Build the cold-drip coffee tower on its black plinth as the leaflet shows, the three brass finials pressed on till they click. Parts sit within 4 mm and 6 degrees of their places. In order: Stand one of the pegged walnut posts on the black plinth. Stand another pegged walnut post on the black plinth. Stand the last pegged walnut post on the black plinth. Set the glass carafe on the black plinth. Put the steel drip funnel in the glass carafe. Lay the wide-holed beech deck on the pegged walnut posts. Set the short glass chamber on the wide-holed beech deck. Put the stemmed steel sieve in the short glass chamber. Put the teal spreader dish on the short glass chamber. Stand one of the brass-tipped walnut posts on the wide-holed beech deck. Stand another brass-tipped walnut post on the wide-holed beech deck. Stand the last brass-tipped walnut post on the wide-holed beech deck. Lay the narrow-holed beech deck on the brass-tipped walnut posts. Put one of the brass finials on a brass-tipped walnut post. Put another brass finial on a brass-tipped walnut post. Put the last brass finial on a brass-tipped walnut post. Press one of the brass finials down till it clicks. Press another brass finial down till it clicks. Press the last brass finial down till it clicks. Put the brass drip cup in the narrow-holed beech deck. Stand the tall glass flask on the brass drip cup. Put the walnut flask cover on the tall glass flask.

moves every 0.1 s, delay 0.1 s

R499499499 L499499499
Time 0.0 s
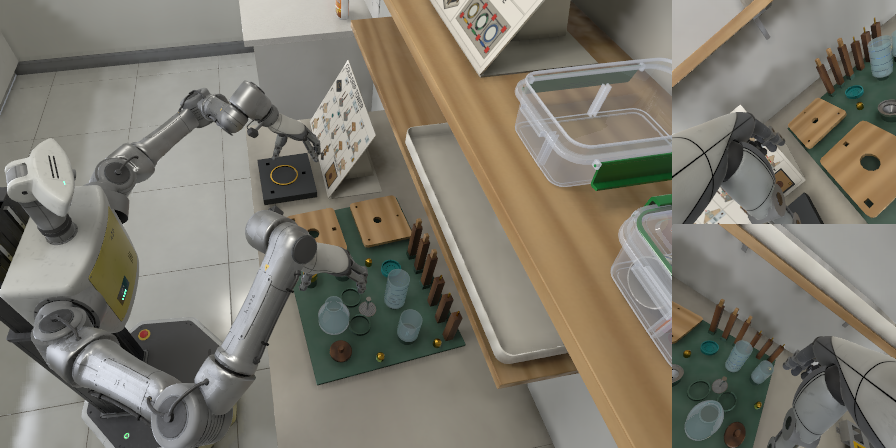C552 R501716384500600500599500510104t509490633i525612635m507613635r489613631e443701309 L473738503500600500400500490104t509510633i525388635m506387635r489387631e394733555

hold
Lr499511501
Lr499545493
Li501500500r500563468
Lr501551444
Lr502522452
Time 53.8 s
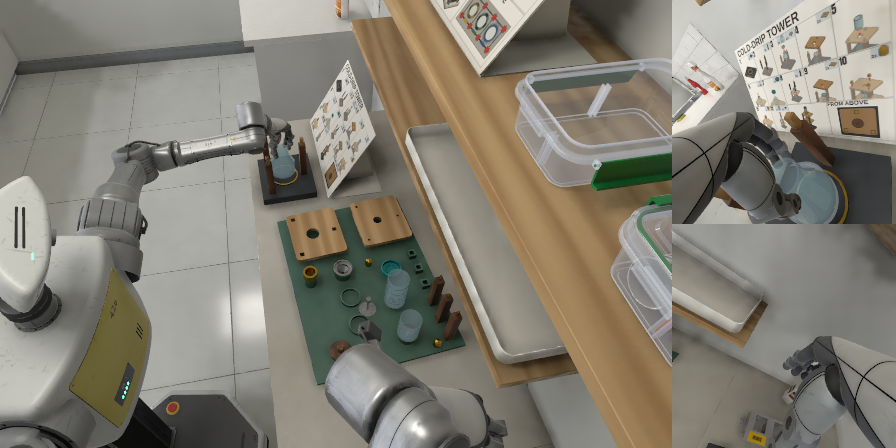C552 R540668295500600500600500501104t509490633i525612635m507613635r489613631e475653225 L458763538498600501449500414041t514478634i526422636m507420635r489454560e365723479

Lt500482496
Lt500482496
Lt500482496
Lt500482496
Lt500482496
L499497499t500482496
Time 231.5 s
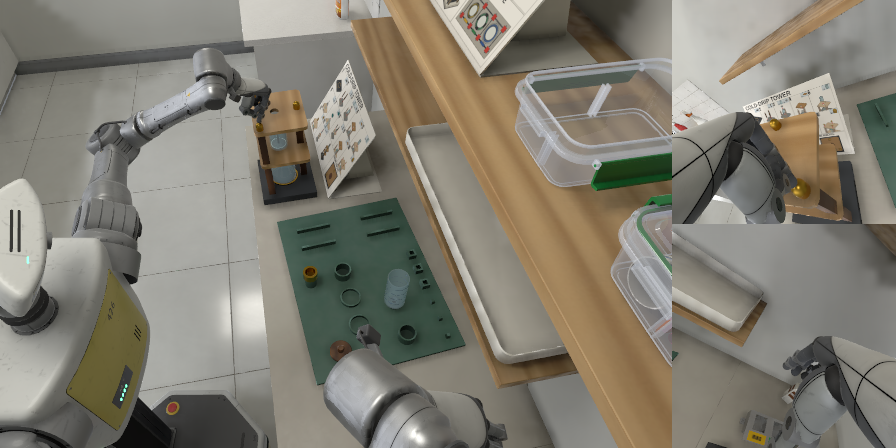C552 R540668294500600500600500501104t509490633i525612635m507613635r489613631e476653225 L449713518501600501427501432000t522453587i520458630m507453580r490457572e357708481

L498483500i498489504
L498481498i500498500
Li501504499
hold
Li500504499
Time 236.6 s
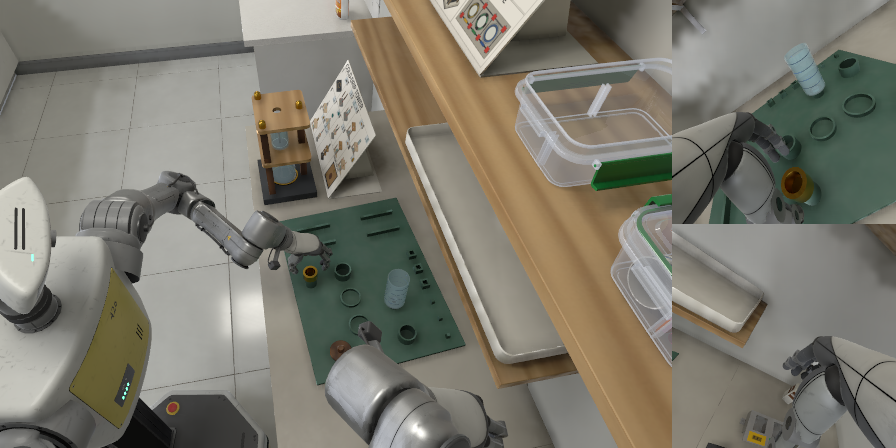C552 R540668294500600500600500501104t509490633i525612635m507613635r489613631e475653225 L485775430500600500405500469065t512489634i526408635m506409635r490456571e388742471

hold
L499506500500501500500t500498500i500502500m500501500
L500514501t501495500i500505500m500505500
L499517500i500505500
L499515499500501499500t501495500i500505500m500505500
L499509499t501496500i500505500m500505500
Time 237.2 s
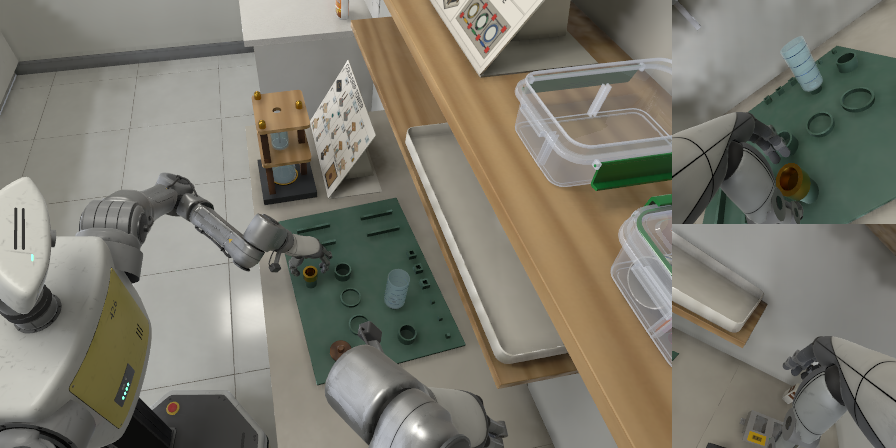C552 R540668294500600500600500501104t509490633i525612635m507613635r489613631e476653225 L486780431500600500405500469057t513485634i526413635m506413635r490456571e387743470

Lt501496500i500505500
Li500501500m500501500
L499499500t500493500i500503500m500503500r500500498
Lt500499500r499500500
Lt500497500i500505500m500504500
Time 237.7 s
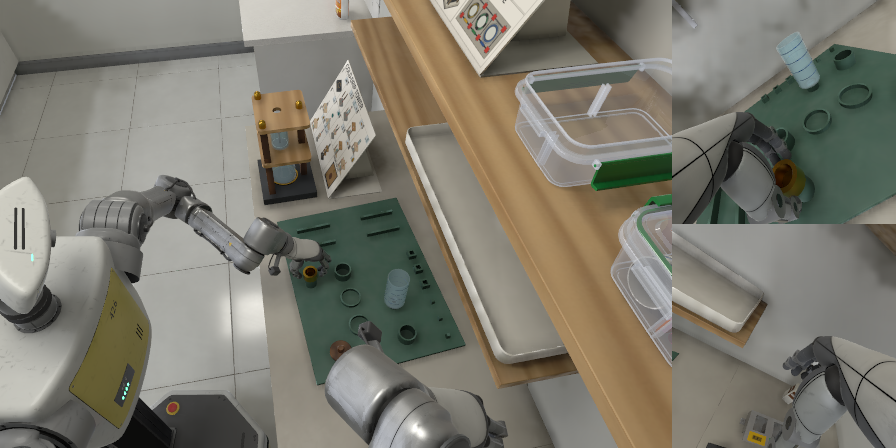C552 R540668294500600500600500501104t509490633i525612635m507613635r489613631e476653225 L486783431501600500405501470045t514479634i526418635m506418635r490456571e385744469

Lt500497500i500505500m500504500r500500501
Li500505500m500504500
Lt500501500i500505500m501504500
Lt500502500i500501500m501504500
Lt500495500i500502500m500501500
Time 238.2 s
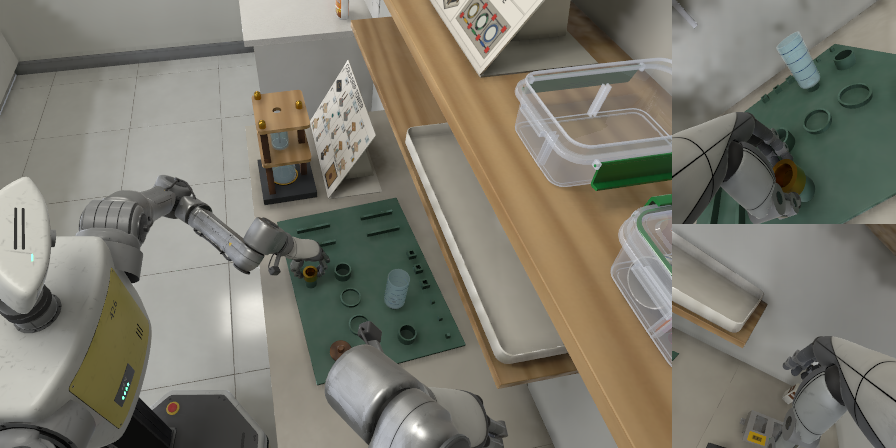C552 R540668294500600500600500501104t509490633i525612635m507613635r489613631e476653225 L486783431501600500405501470037t514478634i526425636m507424635r489456571e385744469

Lt501488498i499503499m500502499r500500497
L499498499t502483497i499506498m499504498
L499493500t501486497r500500497
L499487500t501486497i499509498m500507498r500500497
L499481499t501487497r500500497
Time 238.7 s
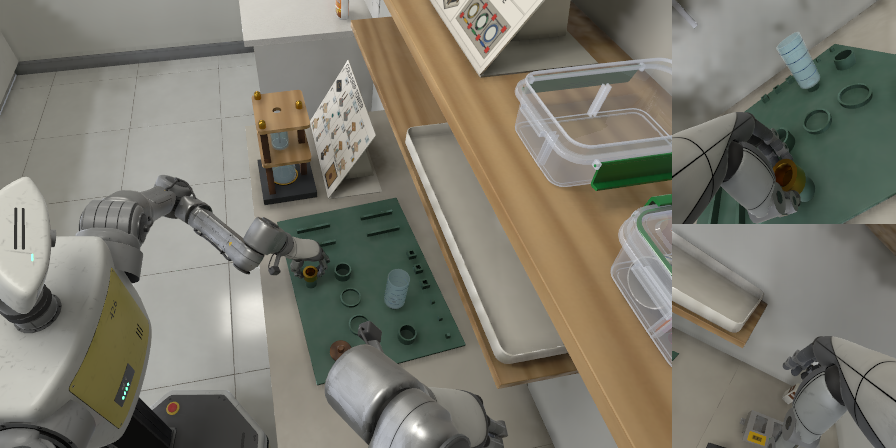C552 R540668294500600500600500501104t509490633i525612635m507613635r489613631e476653225 L486782431500600500405500470034t514475634i525425635m506424635r489456568e386744469

L499478499t501487497r500500497
L499477499t501486497r500499497
L500479499t501486497r500499497e511491507
L500487499t501486497r500499497
Lt501486497i499507498
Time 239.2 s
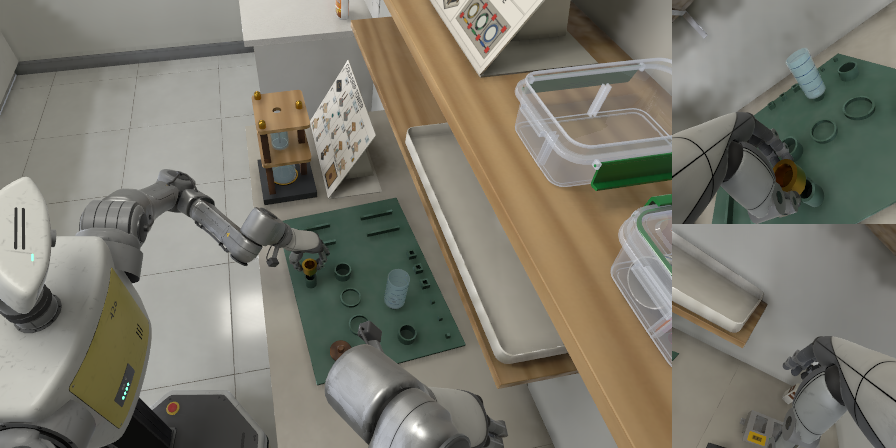C552 R540668294500600500600500501104t509490633i525612635m507613635r489613631e476653225 L486772431501600500405501470034t514475634i526426635m507424635r489456563e389740472

Lt501486497r500499498
Lt501486497
L498497501t501486497r500498499
L497491507t501486497
L495484515t501486497
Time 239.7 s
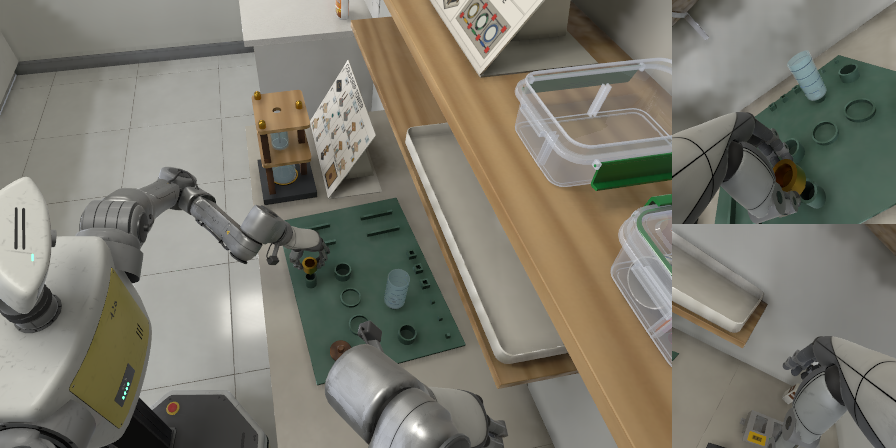C552 R540668294500600500600500501104t509490633i525612635m507613635r489613631e476653225 L485771431501600500405501470034t514475634i526426635m507424635r489453560e389738474

L492476525500499500500t501486497
L490470533500498500500t501486497
L489466538500498500500t501486497i499507499
L489465539500497500500t501486497
L490464540501497500500t501486497
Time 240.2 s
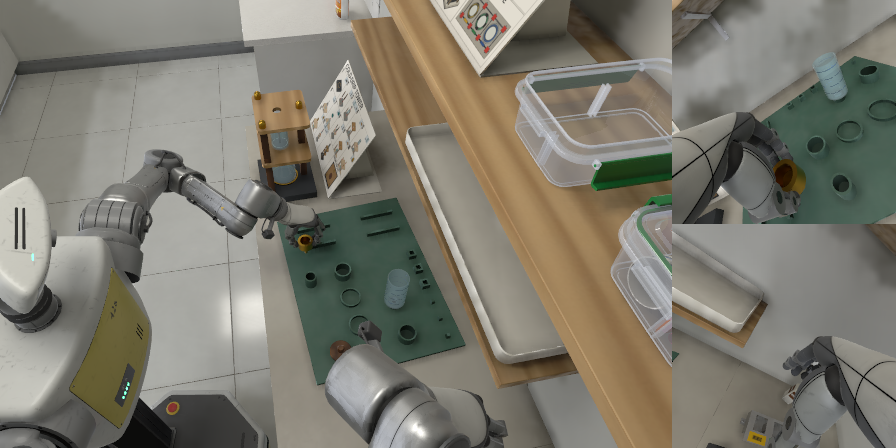C552 R540668295500600500600500501104t509490633i525612635m507613635r489613631e475653225 L481757447500600500405500468034t514475634i526426635m507424635r489453560e378723481

L490464540501496500500t501486497
L490463539501496500500t501486497
L489462539501495500500t501486497
L489462539501495500500t501486497
L489462539501495500500t501486497
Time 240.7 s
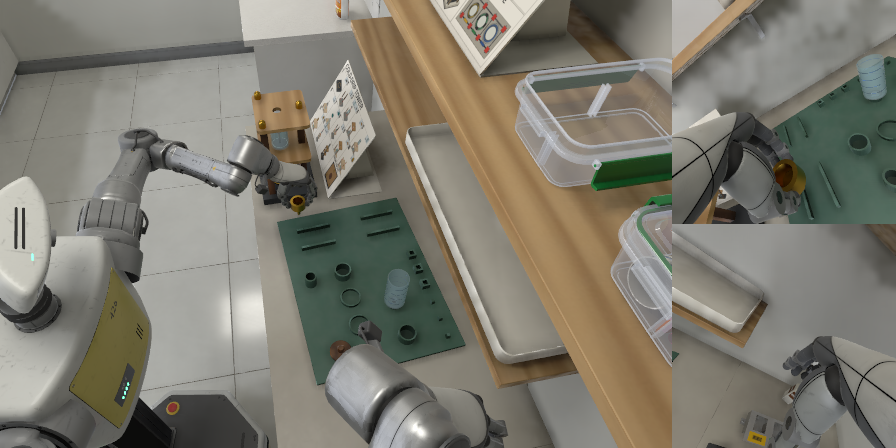C552 R540668295500600500600500501104t509490633i525612635m507613635r489613631e476653225 L477741466500600500407500462034t514475634i526426635m507424635r489453560e370713484

L490462538501494500500t501486497
L490461538501494500500t501486497
L490462538501494501500t501486497
L489462539501494501500t501486497
L489463539501493500500t501486497
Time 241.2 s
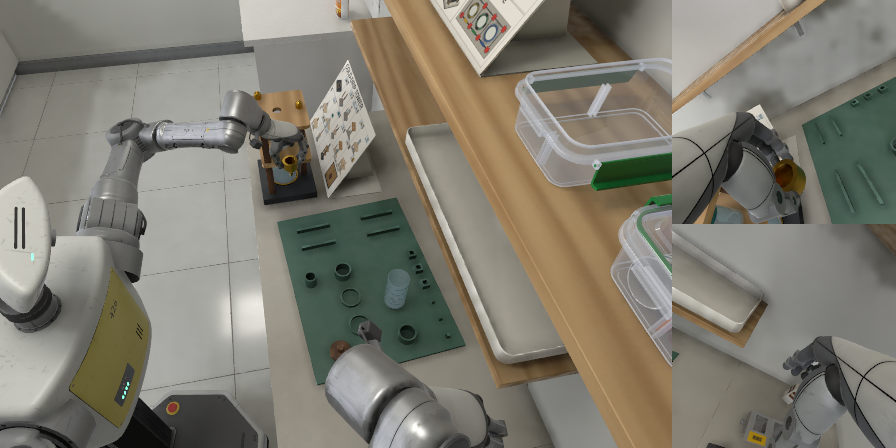C552 R540668295500600500600500501104t509490633i525612635m507613635r489613631e476653225 L471722486500600500412500453034t514475634i526426635m507424635r489453560e367706485

L489464540501493500500t501486497
L489467542501493500500t501486497
L488470544501493500500t501486497
L488476547501493500500t501486497
L487484549501493500500t501486497e504487503
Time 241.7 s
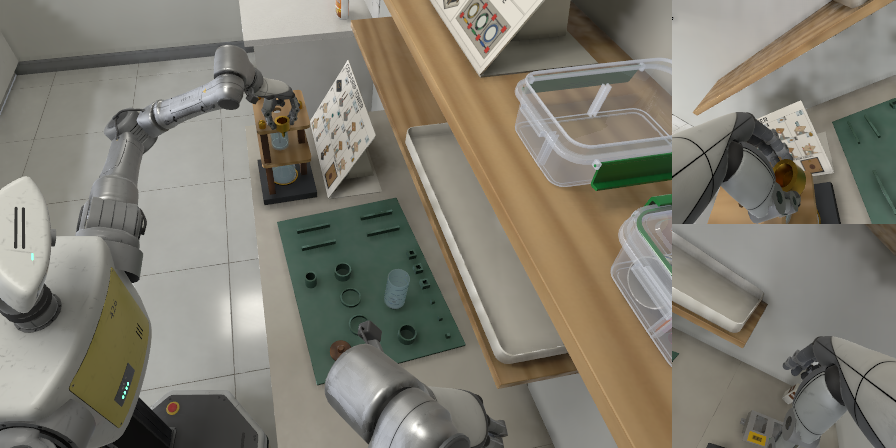C552 R540668295500600500600500501104t509490633i525612635m507613635r489613631e475653225 L465705508500600500418500443034t514475634i526426635m507424635r489453560e368700487

L487494551501494500500t501486497e502490502
L487501550501496500500t501486497
L489509542t501486497
L491515531502499500500t501486497
L495518516502499500500t501486497
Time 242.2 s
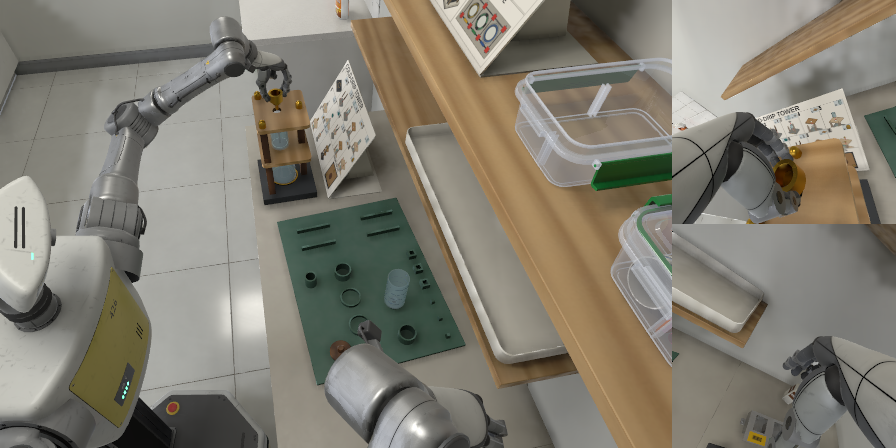C552 R540668295500600500600500501104t509490633i525612635m507613635r489613631e475653225 L459703534500600499423500437034t514475634i526426635m507424635r489453560e369697487

L498516504t501486497
L499509499t501486497
Lt501486497
Lt501486497
Lt501486497
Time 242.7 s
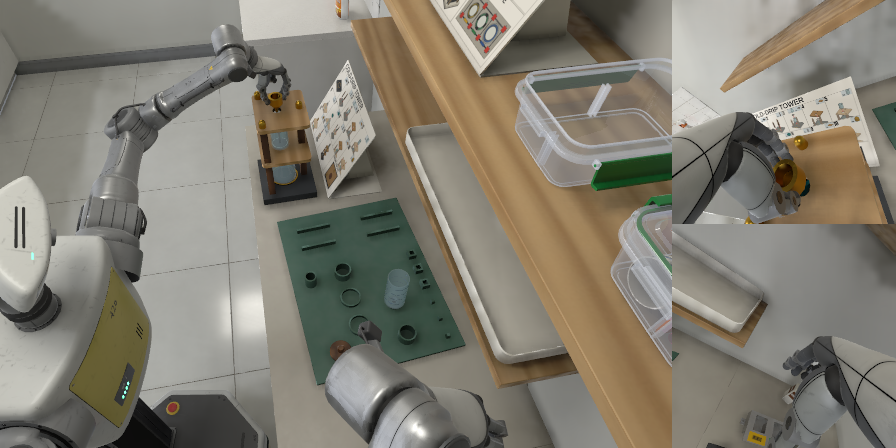C552 R540668294500600500600500501104t509490633i525612635m507613635r489613631e475653225 L458710538500600501423501436034t514475634i526426635m507424635r489453560e368700487

L498499498t501486497
L498501498t501486497
L498504498500500499500t501486497
L499504498t501486497m499506498
L499504498t501486497
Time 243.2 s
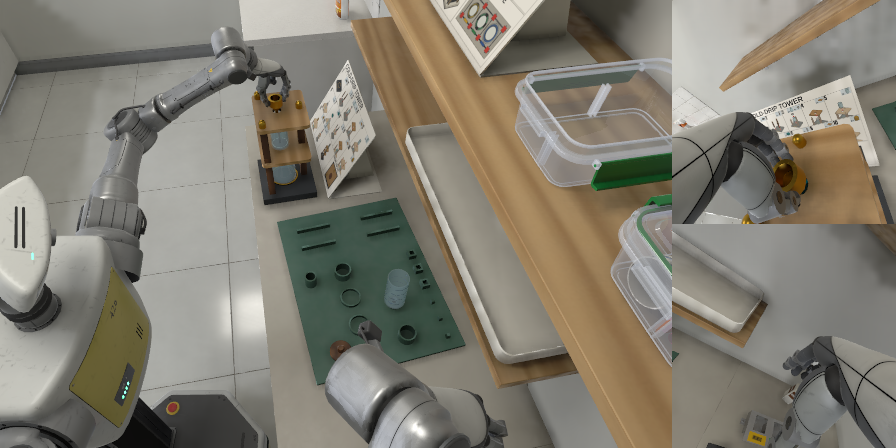C552 R540668295500600500600500501104t509490633i525612635m507613635r489613631e475653225 L458712538501600501423501436034t514475634i526426635m507424635r489453560e368701486

L499504498t501486497
L499505498t501486497
L499507499t501486497i500507498
L498508499t501486497
L498505499t501486497
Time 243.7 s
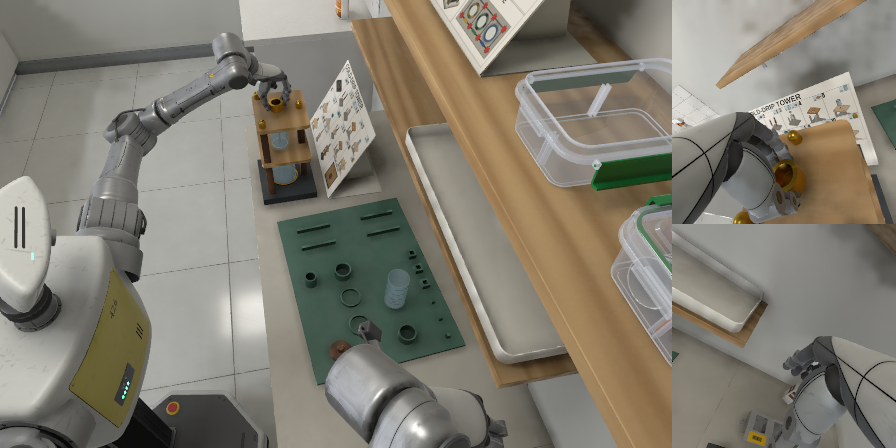C552 R540668294500600500600500501104t509490633i525612635m507613635r489613631e475653225 L458716538501600501423501436034t514475634i526426635m506424635r489453560e367703486

Lt501486497
Lt501486497
Lt501486497
Lt501490498i499505499m500505499
Lt500496500i500502500m500502500
L499498499t500501500i500499500m500499500
hold
L499498499i500499500m500499500
L498497499t500501500i500499500m500499500
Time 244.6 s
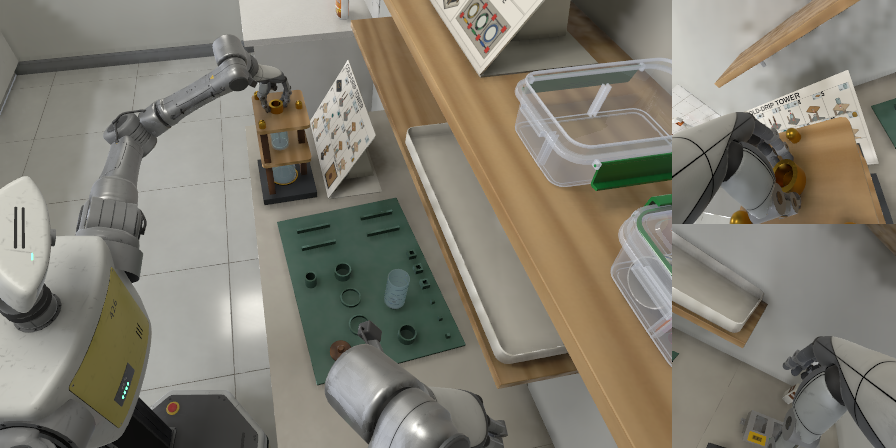C552 R540668295500600500600500501104t509490633i525612635m507613635r489613631e475653225 L458716538501600501423501436037t514477634i527424635m506423635r489453560e367704485

L498494498t500503500i500497500m500497500
L499486497t499507500i500492500m500494500r500502503
L502479494t499509500i499490500m500491500r500503507
L512480480500501500500t498510500i499489500m500489500r500503507e507487504
L521486464t498510500i499489500m501489500r500501506e509489504
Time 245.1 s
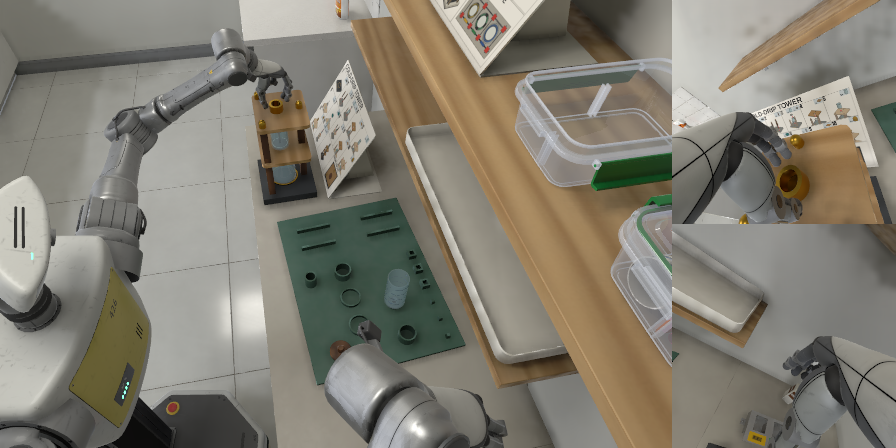C552 R540668295500600500600500501104t509490633i525612635m507613635r489613631e475653225 L459711536501600501423501436054t513485634i526415635m506415635r489456565e368702486

L528494454500503500500t498511500i500489500m501489500r500500504e509493503
L530500451499504499500t499509500i500491500m500491500r500500503e512495503
L530507451499505500500i500494500m500494500e513495503
L529512451499506500500e514494503
L529516452499507500500
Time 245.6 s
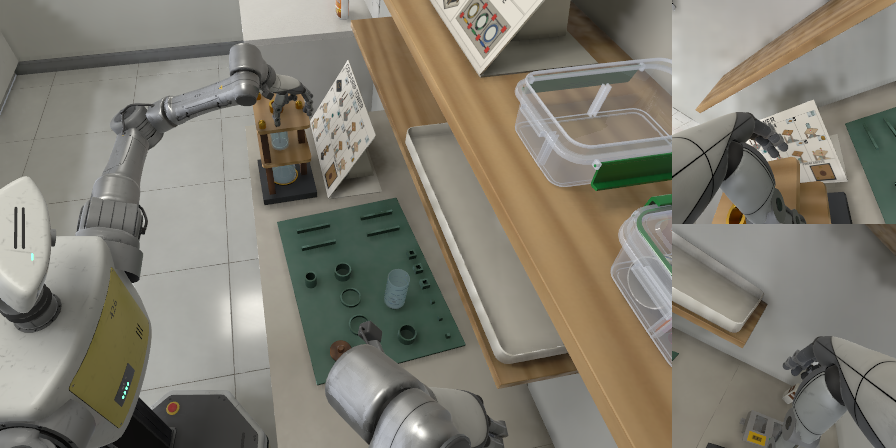C552 R540668294500600500600500501104t509490633i525612635m507613635r489613631e475653225 L476712511500600501419501442082t511498634i526400636m507400635r489456571e374698488

L530519453500508499500
L530521454500509499500
L529521454499510500500
L529521455499511500500
L529521455499511499500
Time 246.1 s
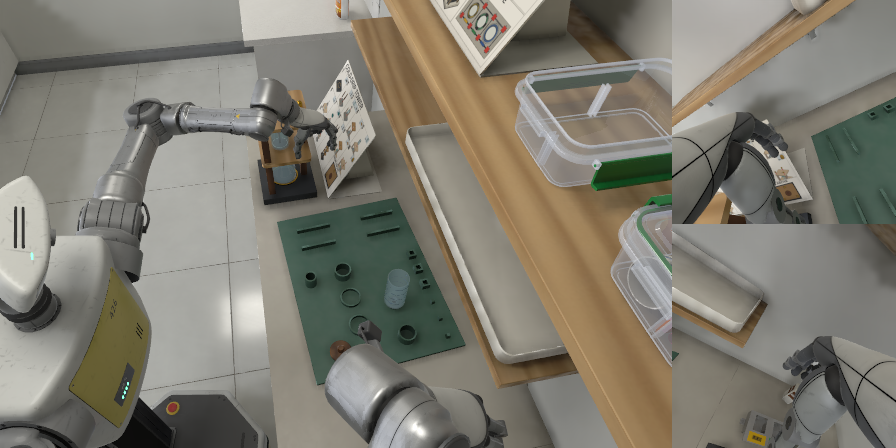C552 R540668294500600500600500501104t509490633i525612635m507613635r489613631e475653225 L491721490500600501411500454083t511498634i526400636m507400635r489456571e381695489

L530521454499510499500
L530520454499510499500
L530519455500511499500
L530519455499511499500
L531518454499510499500
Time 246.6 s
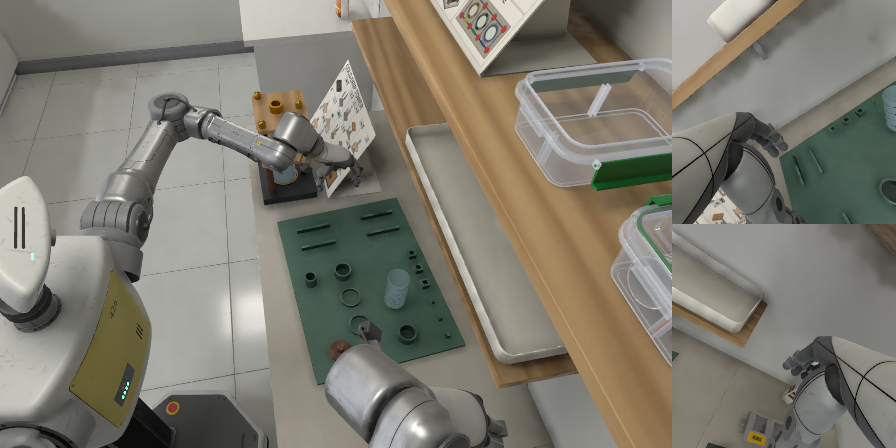C552 R540668294500600500600500501104t509490633i525612635m507613635r489613631e475653225 L509733465500600501404500473083t511498634i526400636m507400635r489456571e401692490

L531518453499509500500
L531518452500509500500
L531518453500509499500
L530517453499508499500
L530517453499506499500
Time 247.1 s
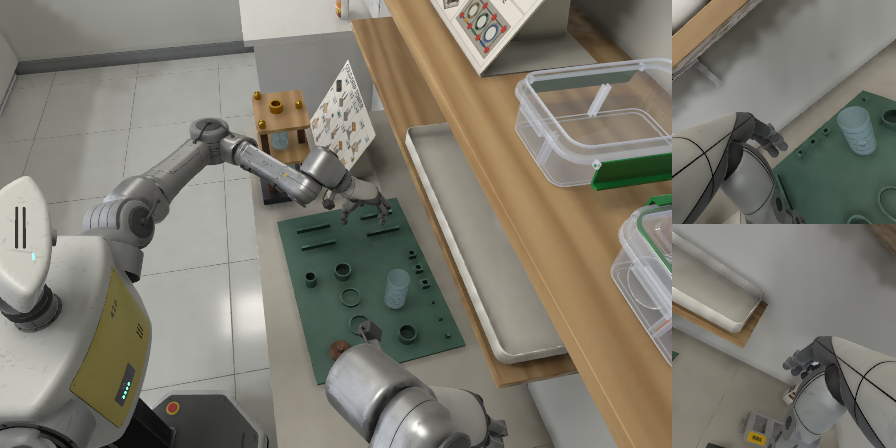C552 R540668295500600500600500501104t509490633i525612635m507613635r489613631e475653225 L524742444500600501401500487083t511498634i526400636m507400635r489456571e419706484

L530518453500505499500
L530519454500505499500
L528518457
L525516460500502499500
L520513468
